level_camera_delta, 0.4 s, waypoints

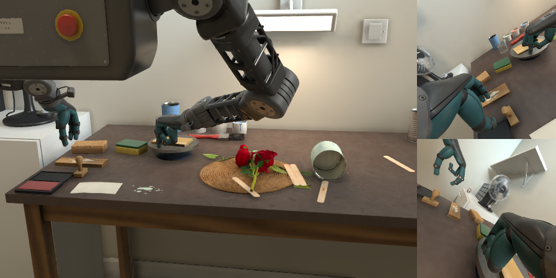R -166 448 1412, -36 89 27, -72 -45 52, 0, tips 21 44 80, 17 47 124, 6 43 75, -10 40 66. L -417 386 1295, 1 100 1, -10 1 -100, 44, tips 15 -17 124, 24 -76 125, 6 -77 125, -10 -40 66. Base. Camera 502, -1 29 96, 100 2 0

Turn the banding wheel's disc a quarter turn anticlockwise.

R502502498t500500500i500502500m500500500r500500500 L500500500500500500501t500500500i500500500m500500499r500500500 B500500500
